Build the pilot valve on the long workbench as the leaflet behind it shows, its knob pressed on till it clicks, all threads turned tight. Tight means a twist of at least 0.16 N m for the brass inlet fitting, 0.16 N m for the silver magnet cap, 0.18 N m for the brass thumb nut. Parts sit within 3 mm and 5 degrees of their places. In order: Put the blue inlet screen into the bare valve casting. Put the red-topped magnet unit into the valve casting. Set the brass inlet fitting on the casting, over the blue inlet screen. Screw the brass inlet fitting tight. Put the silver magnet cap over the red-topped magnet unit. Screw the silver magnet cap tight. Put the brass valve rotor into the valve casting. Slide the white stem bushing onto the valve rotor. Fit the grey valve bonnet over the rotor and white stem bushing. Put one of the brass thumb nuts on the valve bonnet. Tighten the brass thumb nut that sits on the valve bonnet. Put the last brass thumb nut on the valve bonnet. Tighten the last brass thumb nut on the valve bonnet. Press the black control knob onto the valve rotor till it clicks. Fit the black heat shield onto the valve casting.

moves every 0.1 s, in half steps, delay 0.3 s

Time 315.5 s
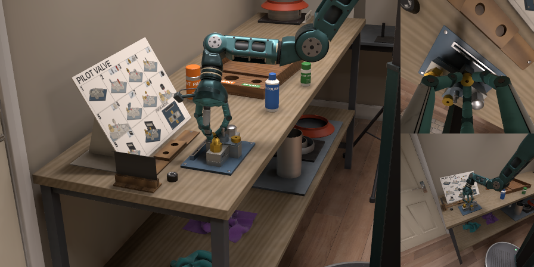C523 R501680658500600500528500596021t500480651i517510652m484509652e571619666

R498500499500392500500t500498501i500500501m501500500
R498498499500430500500t500502500i495497498m506496497
R500498500500478500500t500506498i490494495m511493494
R500500500500540500500t500509496i487493493m514492493
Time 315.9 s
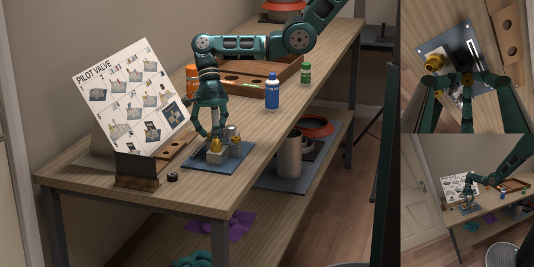C523 R501680658500600500469500595024t500480651i518510652m483510652e562614667

R500498500500588500500t500505498i490494495m511494495
R501498498500612500500
R501498498500610500500t500504499i493496497m508495496
R501498498499570502500t500502499i497499499m503498499
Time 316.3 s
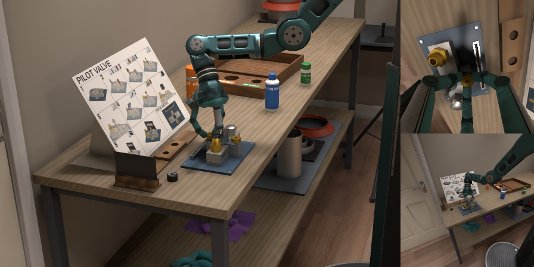C523 R501680658500600500459500591020t500481651i516509651m485509651e558611667

R501498498499520502500t500500499i500500499m499500500
R500500500500460500500t500499500i501500500m499501500
R500500500500414500500
R500500500500388500500
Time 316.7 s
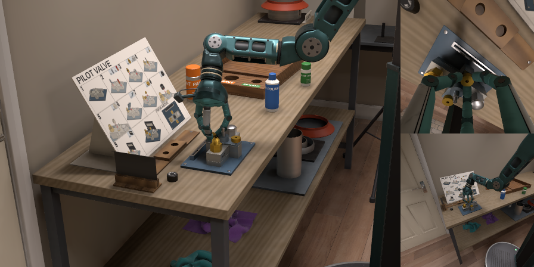C523 R501680658500600500527500596021t500481651i517510652m484509652e571619666

R500498500500390500500t500497501i499500501m499500500
R498498499500430500500t500501500i497498499m504498498
R500498497500480497500t500505498i492495496m510494496
R501500498501540498500t500510496i487493493m514492493
